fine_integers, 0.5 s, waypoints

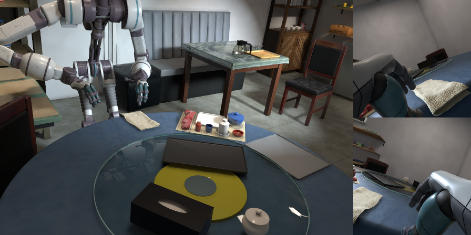R 475 -165 87, 57 30 -77, 79 5 61, 46, tips 22 25 153, 30 91 155, 5 92 155. L 454 126 52, 64 -28 -72, -73 7 -68, 46, tips 22 -25 153, 30 -91 154, 6 -91 155. Base. Camera 2048 -608 794, -76 48 -43, 49 86 9
47456,-16516,8686,17846,20791,9312,4621,2157,2478,15338,2963,9105,15498,545,9172,15460,45386,12550,5202,-16915,20266,-9577,4599,2158,-2465,15345,2962,-9059,15447,589,-9149,15467,0,0,0

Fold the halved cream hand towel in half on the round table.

47460,-16534,8643,17852,20784,9307,4647,2145,2496,15337,2966,9105,15501,546,9232,15459,44160,12336,3327,-17029,18777,-10918,4521,2155,-2435,15343,2967,-9090,15450,589,-9078,15465,10,15,0
